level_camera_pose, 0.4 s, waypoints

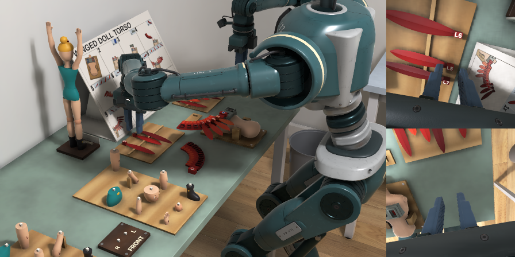R 160 770 1712, 0 100 0, 48 0 88, 22. L -172 874 1498, 0 100 1, -87 0 49, 26. Base. Camera 909, 0 50 86, 100 -1 0
R540693678500600500548500588022 L457718624500600501413500549026 B500500500

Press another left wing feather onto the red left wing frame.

L457721624500600501412500548026
